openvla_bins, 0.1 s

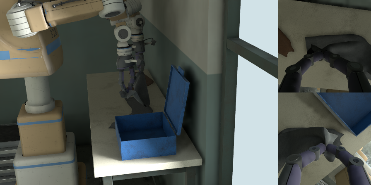R -44 -15 1607, 9 95 30, -63 29 -72, 0, tips 0 -6 146, 0 10 147. L 9 -109 1858, 11 93 36, 30 31 -90, 0, tips 0 6 147, 0 -10 147. Base. Camera 700, -4 -94 -34

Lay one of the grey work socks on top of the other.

130 141 133 128 128 128 0 128 128 128 128 128 128 130 141 135 128 128 128 0 128 128 128 128 128 128 128 128 128
